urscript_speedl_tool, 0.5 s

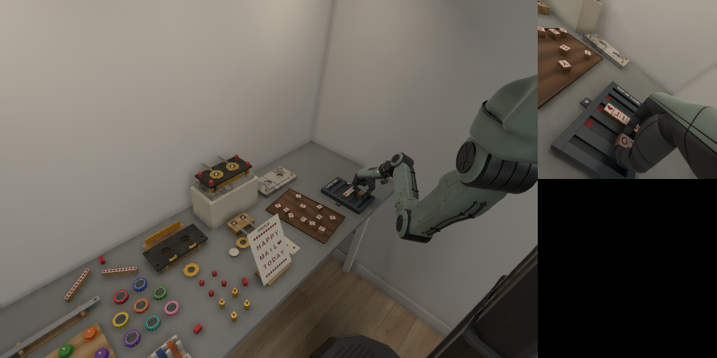R 493 888 1063, 2 100 1, -69 1 72, 15, tips 20 32 148, 21 78 150, 9 54 77, -13 51 68. Base. Camera 931, 3 62 79, 100 -5 0

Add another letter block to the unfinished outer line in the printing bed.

speedl(in_tool([0.025, 0.002, -0.094, -0.02, 0.00, -0.05]), a=5)
rq_move(221)
set_thumb([0.000, 0.000, 0.000])
set_index([0.001, 0.002, 0.000])
set_middle([-0.002, -0.001, 0.015])
set_ring([0.000, -0.003, 0.016])
set_base([0.000, 0.000, 0.000])
